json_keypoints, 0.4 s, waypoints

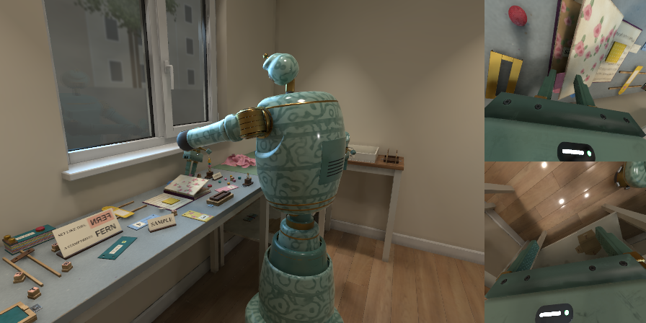R 165 -676 792, 0 0 -100, 0 100 0, 110. L 552 223 861, -13 36 -93, -28 88 38, 35. Base. Camera -633 942 1268, 71 -66 -24, -68 -73 0
{"right": {"points": [165.4, -675.8, 912.4, 165.4, -740.8, 792.3, 165.2, -610.8, 792.4]}, "left": {"points": [567.6, 180.3, 972.4, 544.6, 247.6, 871.8, 560.0, 198.7, 850.8]}, "base": [0.0, 0.0, 0.000]}

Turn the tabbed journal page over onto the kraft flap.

{"right": {"points": [165.4, -675.8, 912.1, 165.4, -740.7, 792.1, 165.2, -610.7, 792.2]}, "left": {"points": [570.1, 171.4, 933.5, 547.9, 237.9, 832.2, 563.4, 188.8, 811.7]}, "base": [-0.1, 0.2, 0.000]}
